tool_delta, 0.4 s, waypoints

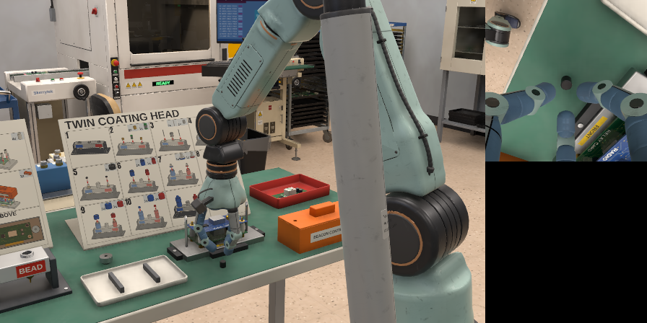R -41 484 1020, 0 100 0, -54 0 84, 24, tips 0 -20 147, 17 10 147, -18 10 147. Base. Camera 1394, 0 29 96, 100 0 0

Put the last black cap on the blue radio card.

R501500534500500500501t500499500i500500500m499501500 B500500500
